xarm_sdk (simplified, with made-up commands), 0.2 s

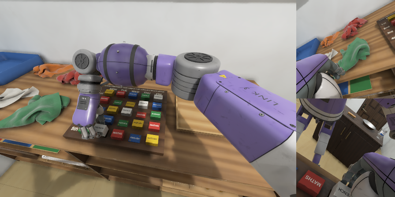R 419 122 864, 1 -1 -100, -93 36 -1, 25, tips 15 25 124, 24 65 125, 6 66 125, -11 43 56. L 300 474 993, 0 0 -100, -100 0 0, 96, tips 15 12 123, 21 -106 124, 4 -106 125, -13 -107 122. Base. Head -10 44. Camera 194 -14 1208, 70 -13 -70, -18 -98 0
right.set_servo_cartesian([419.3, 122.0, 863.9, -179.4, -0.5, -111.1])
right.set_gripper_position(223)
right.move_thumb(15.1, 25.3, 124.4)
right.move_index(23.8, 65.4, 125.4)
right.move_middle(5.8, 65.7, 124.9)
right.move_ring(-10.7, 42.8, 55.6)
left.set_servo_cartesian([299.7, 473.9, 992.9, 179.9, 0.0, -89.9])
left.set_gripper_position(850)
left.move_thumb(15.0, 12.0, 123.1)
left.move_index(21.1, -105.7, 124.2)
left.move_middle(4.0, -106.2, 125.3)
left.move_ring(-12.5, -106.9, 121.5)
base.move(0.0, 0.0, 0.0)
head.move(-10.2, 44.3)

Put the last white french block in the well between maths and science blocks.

right.set_servo_cartesian([418.6, 123.2, 861.9, -179.3, -0.3, -110.7])
right.set_gripper_position(91)
right.move_thumb(16.1, 40.1, 121.2)
right.move_index(22.7, 57.7, 123.4)
right.move_middle(5.5, 59.0, 122.3)
right.move_ring(-10.8, 42.8, 55.5)
left.set_servo_cartesian([299.7, 473.8, 992.9, 179.9, 0.0, -89.9])
base.move(-0.1, 0.0, 0.0)
